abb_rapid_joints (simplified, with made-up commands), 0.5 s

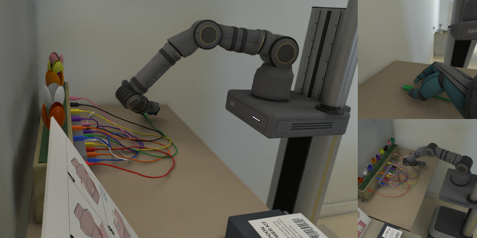R joints 9 75 3 63 134 -89 32, 443 -213 22, 0 -76 -65, -100 0 0, 10, tips 12 24 105, 13 56 105, 5 37 62. Torso joints 588. Base. Camera 740 908 413, -34 -88 -33, -94 33 10
MoveAbsJ [9.2,75.2,3.2,63.2,134.0,-88.9,32.1], v10, fine, tool0;
g_MoveTo 9.9;
Set_thumb [12.4,23.7,104.6];
Set_index [12.6,55.8,105.0];
Set_middle [4.8,36.6,62.0];
Set_torso [588.1];
Set_base [0.0,0.0,0.0];

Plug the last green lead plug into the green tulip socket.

MoveAbsJ [10.0,79.0,2.9,58.4,134.0,-89.4,31.2], v40, fine, tool0;
g_MoveTo 8.8;
Set_thumb [12.4,26.4,104.5];
Set_index [12.5,53.6,105.0];
Set_middle [5.2,36.9,61.9];
Set_base [0.1,0.0,0.0];
